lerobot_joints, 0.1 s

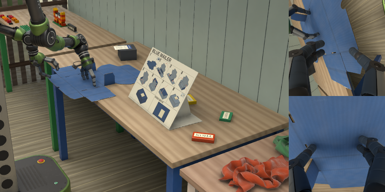R joints -37 8 68 -35 -94 -49, 441 -42 19, 14 2 -99, -3 100 1, 95, tips 0 -57 145, 12 55 145, -12 54 147. L joints -33 -37 109 -1 -66 0, 271 101 59, 61 -38 -70, -58 39 -72, 55, tips 0 37 145, 12 -36 146, -12 -36 146. Torso joints 785. Base. Camera -486 -2206 995, 47 78 -42, 86 -51 0
{"right_j1.pos": -36.6, "right_j2.pos": 7.8, "right_j3.pos": 68.0, "right_j4.pos": -35.4, "right_j5.pos": -94.5, "right_j6.pos": -49.1, "right_grip.pos": 75, "right_thumb_x.pos": 0.0, "right_thumb_y.pos": -57.0, "right_thumb_z.pos": 144.8, "right_index_x.pos": 11.5, "right_index_y.pos": 55.4, "right_index_z.pos": 145.1, "right_middle_x.pos": -11.5, "right_middle_y.pos": 54.1, "right_middle_z.pos": 147.0, "left_j1.pos": -32.7, "left_j2.pos": -37.4, "left_j3.pos": 109.3, "left_j4.pos": -1.0, "left_j5.pos": -66.2, "left_j6.pos": 0.0, "left_grip.pos": 44, "left_thumb_x.pos": 0.0, "left_thumb_y.pos": 36.9, "left_thumb_z.pos": 145.3, "left_index_x.pos": 11.5, "left_index_y.pos": -35.6, "left_index_z.pos": 146.4, "left_middle_x.pos": -11.5, "left_middle_y.pos": -35.5, "left_middle_z.pos": 146.1, "t1.pos": 785.4, "forward.pos": 0.0, "left.pos": 0.0, "turn_left.pos": 0.0}

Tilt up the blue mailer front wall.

{"right_j1.pos": -36.9, "right_j2.pos": 8.3, "right_j3.pos": 65.7, "right_j4.pos": -35.7, "right_j5.pos": -93.8, "right_j6.pos": -47.5, "right_grip.pos": 74, "right_thumb_x.pos": 0.0, "right_thumb_y.pos": -55.2, "right_thumb_z.pos": 145.7, "right_index_x.pos": 11.5, "right_index_y.pos": 54.9, "right_index_z.pos": 146.9, "right_middle_x.pos": -11.5, "right_middle_y.pos": 55.1, "right_middle_z.pos": 147.0, "left_j1.pos": -49.9, "left_j2.pos": -35.3, "left_j3.pos": 103.5, "left_j4.pos": -2.4, "left_j5.pos": -63.7, "left_j6.pos": 23.8, "left_grip.pos": 44, "left_thumb_x.pos": 0.0, "left_thumb_y.pos": 37.2, "left_thumb_z.pos": 145.3, "left_index_x.pos": 11.5, "left_index_y.pos": -36.0, "left_index_z.pos": 146.5, "left_middle_x.pos": -11.5, "left_middle_y.pos": -35.9, "left_middle_z.pos": 146.1, "t1.pos": 784.6, "forward.pos": 0.0, "left.pos": 0.0, "turn_left.pos": 0.0}
